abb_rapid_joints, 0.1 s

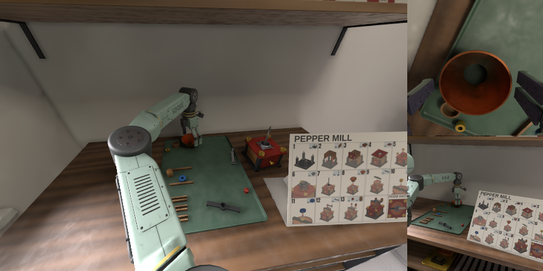R joints -42 107 95 63 73 93 27, 853 111 51, 0 0 -100, -75 -67 0, 120. Torso joints 608. Base. Camera 244 5 496, 82 5 -57, 6 -100 0
MoveAbsJ [-42.2,106.7,95.0,63.3,73.1,93.2,27.4], vmax, fine, tool0;
g_MoveTo 120.0;
Set_torso [608.1];
Set_base [0.0,0.0,0.0];

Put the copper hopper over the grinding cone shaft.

MoveAbsJ [-42.2,106.7,94.9,63.2,73.0,93.2,27.4], vmax, fine, tool0;
g_MoveTo 95.0;
Set_base [-0.1,0.0,0.0];
